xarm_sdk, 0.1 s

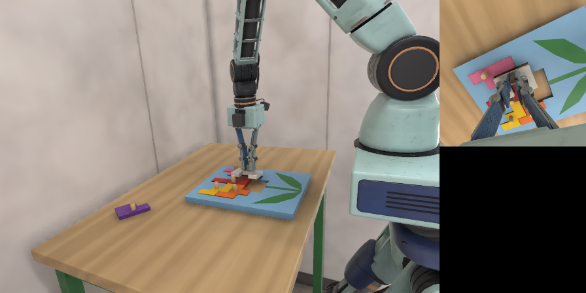R 403 -141 882, 0 0 -100, -99 15 0, 12. Base. Camera 79 633 1196, 46 -84 -29, -89 -45 -8
arm.set_servo_cartesian([403.1, -140.9, 881.7, -179.9, -0.2, -98.6])
arm.set_gripper_position(72)
base.move(0.0, 0.0, 0.0)

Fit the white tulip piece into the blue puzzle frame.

arm.set_servo_cartesian([402.2, -140.3, 881.1, -179.9, -2.2, -98.6])
arm.set_gripper_position(43)
base.move(-0.2, -0.2, 0.0)
